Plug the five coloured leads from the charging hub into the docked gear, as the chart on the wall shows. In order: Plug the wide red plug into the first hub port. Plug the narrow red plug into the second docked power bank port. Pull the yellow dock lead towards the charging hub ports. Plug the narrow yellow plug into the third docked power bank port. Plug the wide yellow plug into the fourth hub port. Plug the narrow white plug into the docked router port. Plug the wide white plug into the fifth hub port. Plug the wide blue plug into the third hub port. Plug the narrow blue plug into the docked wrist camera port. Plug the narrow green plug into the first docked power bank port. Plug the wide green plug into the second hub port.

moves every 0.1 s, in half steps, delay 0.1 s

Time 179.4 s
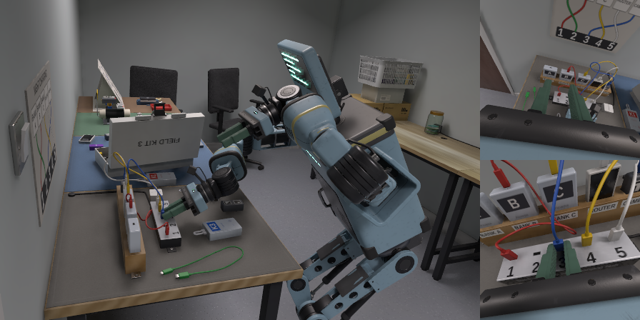C520 R455646506418547468465501594015e511611599 L494578486419550470465500594030e569571435

R500500500
hold
hold
hold
R500500500500500500515
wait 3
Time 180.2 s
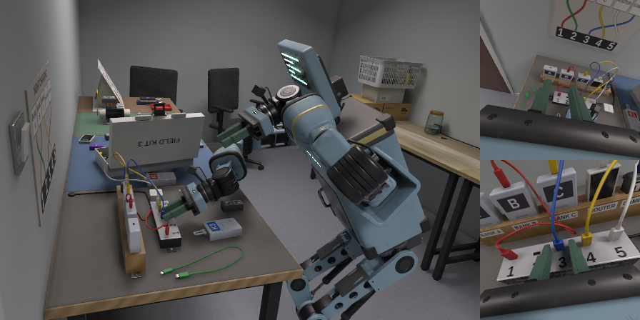C520 R455646506418547468465501594030e511611599 L494578486419550470465500594030e569571435

hold
R525486508e495474509
R558468520e490454527
R578456531e489452535
R584454534
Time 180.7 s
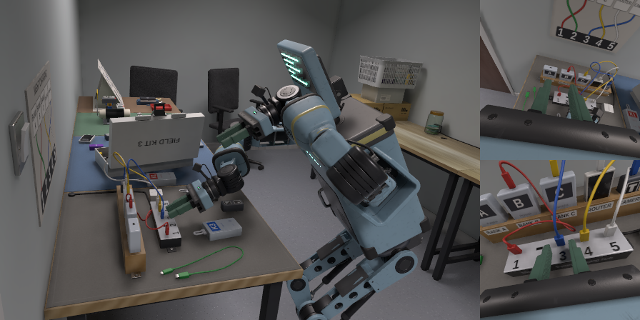C520 R461643508418547468464501593030e510606601 L494578486419550470465500594030e569571435

R584454532
R583452530
R561460527 L497510506489510492500
R531470521 L496524514472522484500
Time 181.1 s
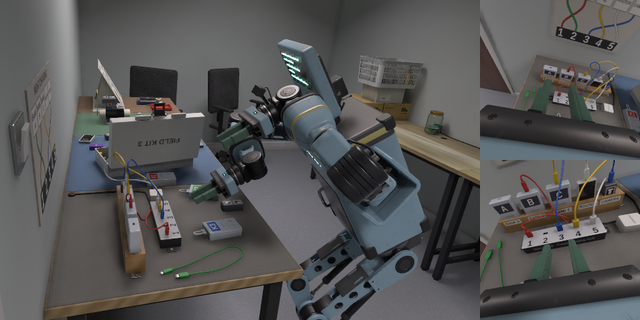C520 R479633515418547468464501593030e508599607 L494578486419550470465500594030e569571435

R507478521512496502500 L493536519455534476500
R496482528528486504500e501460522 L491540521446544468500e491500505
R490486531540478505500e502452531 L493540521442550466500e481512507
R485490532548474507500e504452531 L495536520442552468500
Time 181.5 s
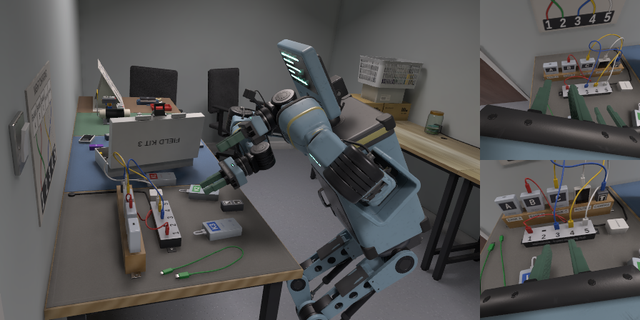C520 R483627520418548469460491591030e508593611 L493585490422556473491533594030e567571436

R484494530552470505500 L493534519442554470500
R484496528554466505500 L494532517444556470500
R484498528556462506500 L494532517446558470500
R487500524558458506500e507470525 L496532518445558472500
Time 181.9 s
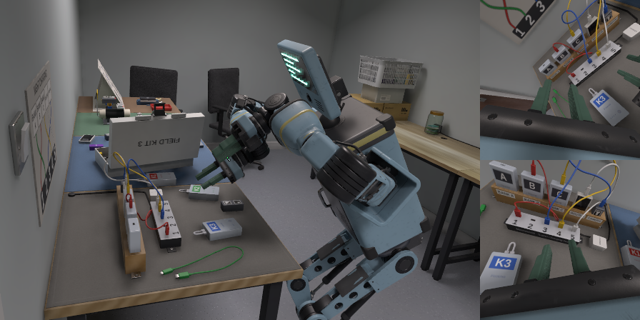C520 R479626527422556470443457570030e509583618 L491592494426564478538565566030e564573438

R487502522560454506500e507472521 L496530518447560475500
R489502519562452507500 L496530516447564475500
R490500517561450508500 L494530515449564475500
R492502513564444507500 L494530515451564477500
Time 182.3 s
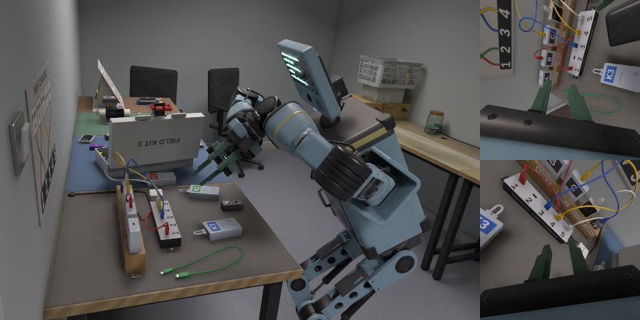C520 R477626532429564472430432522030e511576623 L490599498432571484570570511030e562572439

R496504512562444507500 L496528516454562480500e493500505
R499502510562442507500 L496530516456562480500e495496505
R501502506562440505500 L496528516460562482500
R501502504560440504500 L494528515462562483500
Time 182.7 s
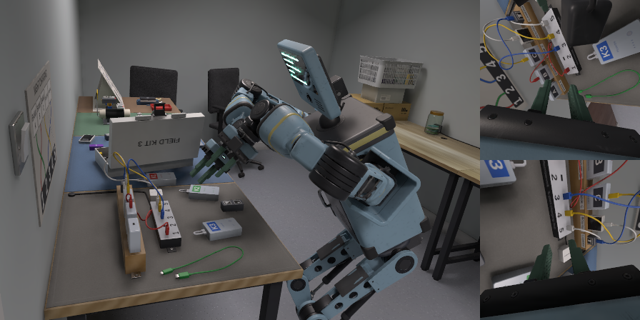C520 R476626534436573475438432460030e513570623 L489606501438578489573551454030e560573440

R501502504560440502500 L494530515462562485500
R503502505558438502500 L494530517463562487500
R504500503556436502500 L496532518465562487500
R503500505557436500500 L495534520467560487500
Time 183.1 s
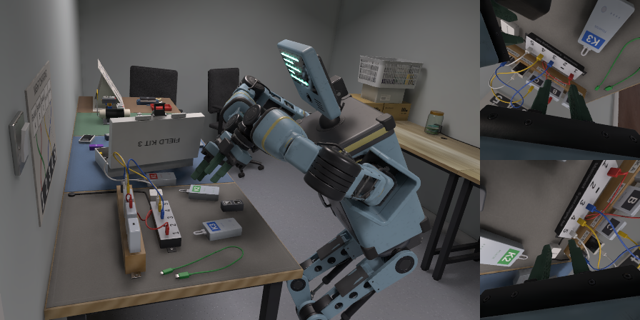C520 R476627535444581482471460413030e515566620 L488612505444582494545525414030e557574442

R503500506551444499500 L493532519473554488500e486504510
R501498508541452498500 L494528515477546491500e491500507
R499498508527470498500 L499520510484530496500
R500500502510488499500 L499508504
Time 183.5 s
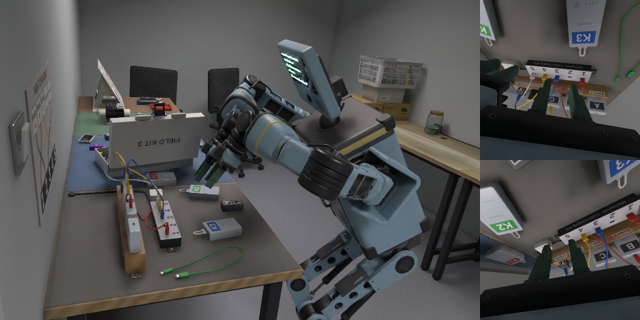C520 R477627537450586490512495401030e516565617 L487619509450586498508502400030e554575444

L500502500500502500500
R502500500
L500500500
B500501506
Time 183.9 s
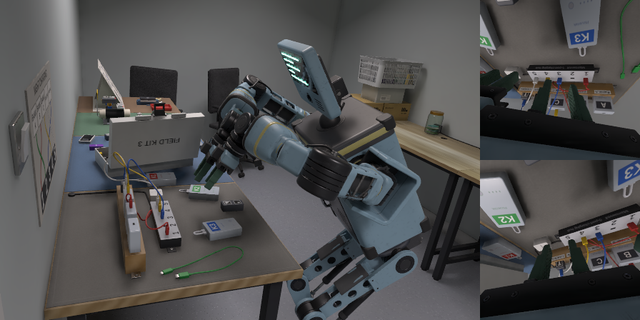C520 R477627537451587491517500402030e516565617 L486620509450587499502500400030e554576444

B500504519
B500508535
R501500496 B500511550
B500513560
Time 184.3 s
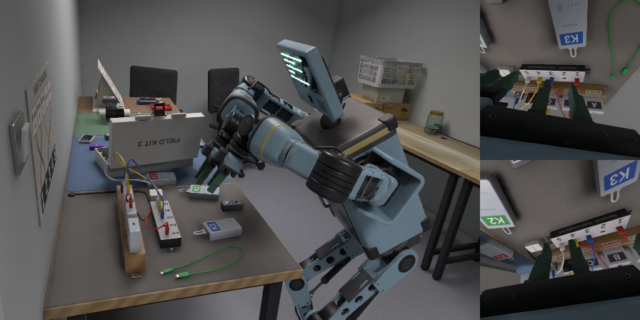C520 R479627528451587488523500403030e513565609 L490620501450587496508500400030e561576439

B499514565
B499514566
B499513563
B500511555
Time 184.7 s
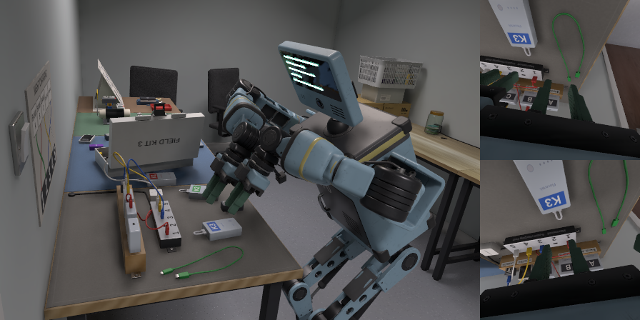C520 R490627496454587479541500409030e509565582 L507620471452586487527500404030e588576424

B500509543
B500506528
B500502511
hold
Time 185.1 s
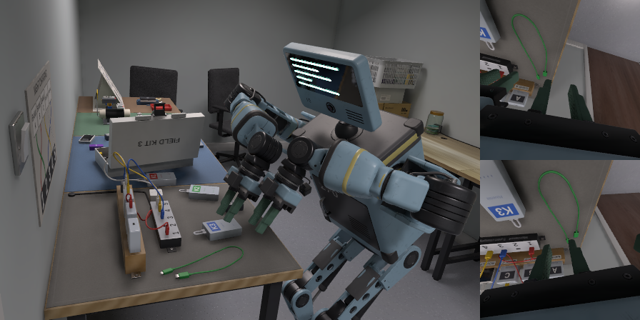C520 R502627475457587474553500415030e508565563 L522620453454586480540500408030e609576418

hold
R472512481 L472514481 B500500501
R446524462 L446528462
R429528452 L429534452
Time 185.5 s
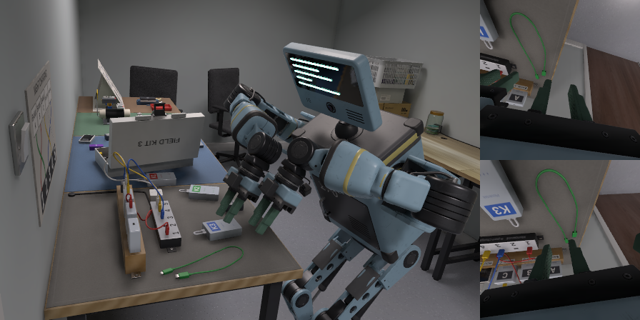C520 R500627473458586473553500415030e508567562 L519621451454586480540500408030e608577418

R422522450 L424532451
R424520451500498500500 L424530451500498500500
R427522451 L424530451e454518519
R430532453 L429536454
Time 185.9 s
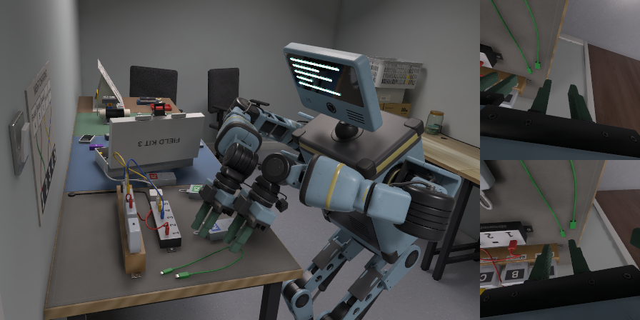C520 R484633462458587474553500416030e509577553 L504628440455587480541500409030e599582420

R436540458 L436540458
R455550469499498502500 L455542469499498502500
R473552482 L473538482
R488536493 L488522493
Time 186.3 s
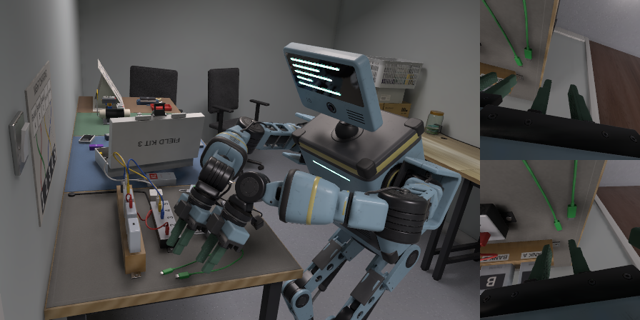C520 R471642453459587473554500416030e514589542 L491637431455587479542500409030e590588424

R498512496
hold
L500500500
hold
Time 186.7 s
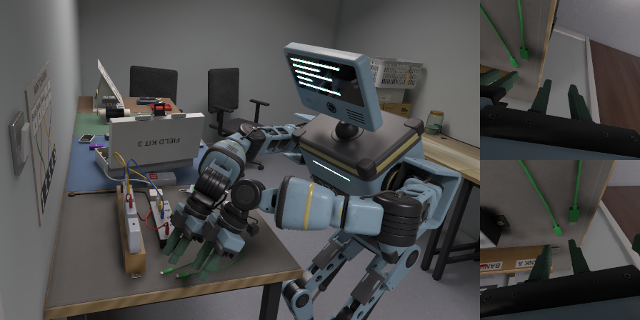C520 R469646452458587473554500416030e515593541 L489640430455587479542500409030e589589424

hold
R493528505500492500500
R489552507500486500500
R492550507
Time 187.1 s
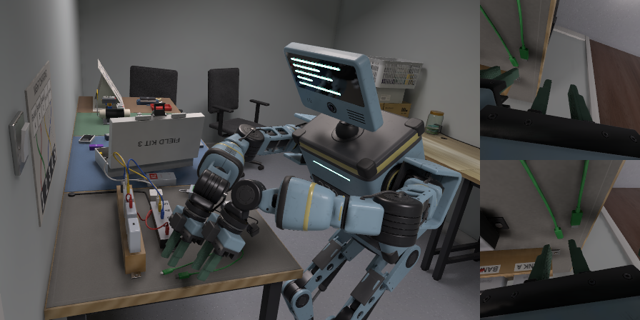C520 R468650453459587471558500418030e513594542 L489640430454587479542500409030e589589424

R496530502
R500514500
hold
hold
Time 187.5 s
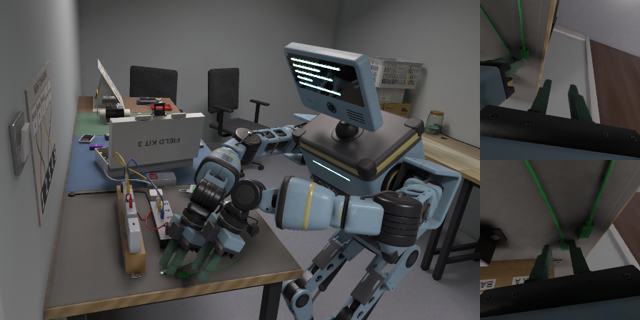C520 R468655453460586470559500420030e512598543 L489640430454587479542500409030e589589424

hold
R500504500502500501470
hold
hold
hold
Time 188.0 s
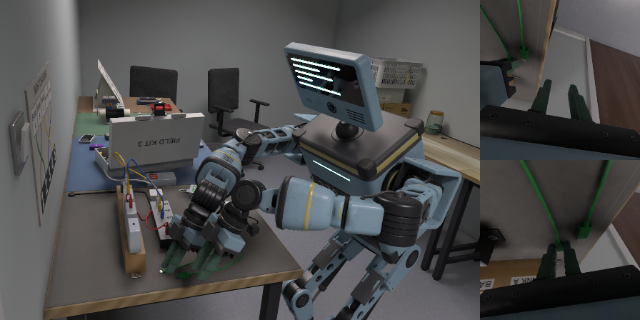C520 R468655453460586470560500420012e512598543 L489640430454587479542500409030e589589424

R498504503500500500500
hold
R490492513 L495504513500502500500
R480472530501502503500 L485510533503508499500
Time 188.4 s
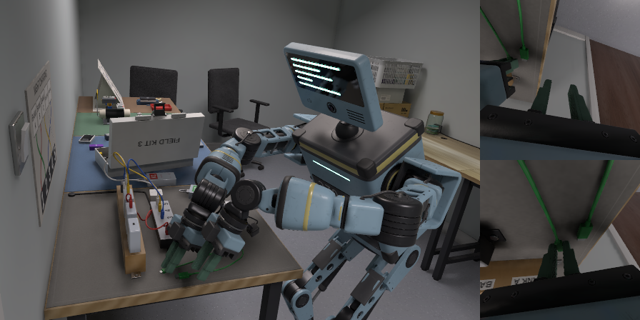C520 R468655453460586470560500420012e512597543 L489640430454587479542500409030e589589424

R467454548 L474516552503510499500
R459454559 L468522560500508500500
R458460556 L466526559
R464468546502498497500 L467526553498502499500
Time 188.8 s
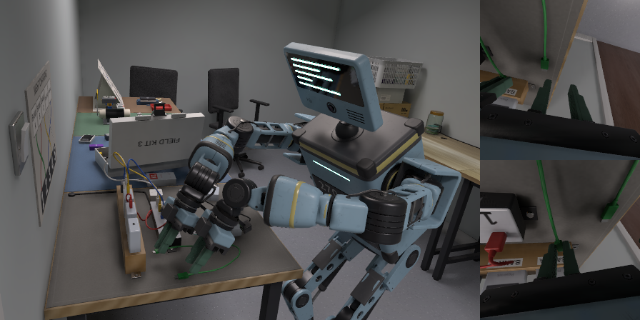C520 R460646464458586470559500419012e505591553 L483644442454587483536501407030e583591428

R476480530 L476518537
R488490512 L490508517
hold
hold
